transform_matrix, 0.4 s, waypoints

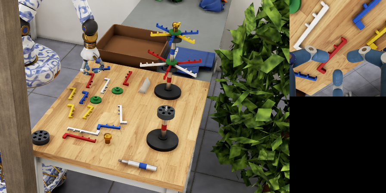R 366 125 86, -1 3 -100, -96 -28 0, 33, tips 0 -25 132, 21 13 133, -22 12 133. Base. Camera 1036 -1544 1132, -18 82 -55, 96 27 7
matrix: 0.280 -0.960 -0.008 0.366 -0.960 -0.280 0.031 0.125 -0.032 -0.001 -1.000 0.086; gripper: 0.033; thumb: 0.000 -0.025 0.132; index: 0.021 0.013 0.133; middle: -0.022 0.012 0.133
base: 0.000 0.000 0.000

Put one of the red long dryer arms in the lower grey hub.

matrix: 0.126 -0.992 -0.002 0.344 -0.992 -0.126 -0.008 0.150 0.008 0.003 -1.000 0.048; gripper: 0.034; middle: -0.022 0.013 0.132
